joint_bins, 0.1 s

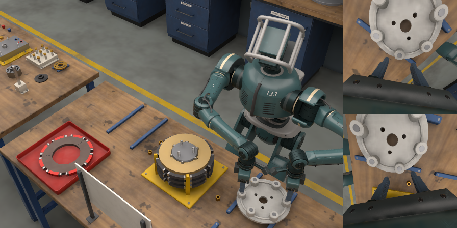R joints 92 -13 -92 65 -88 89 142, 432 145 124, 0 -1 -100, 90 43 0, 58. L joints 108 77 -110 127 -88 86 165, 344 317 122, -1 1 -100, -90 -43 0, 58. Torso joints 357. Base. Camera 1388 624 1490, -54 -50 -68, -66 75 -3

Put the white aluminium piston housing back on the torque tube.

128 128 128 128 128 128 128 135 128 128 128 128 128 128 128 135 128 128 128 128
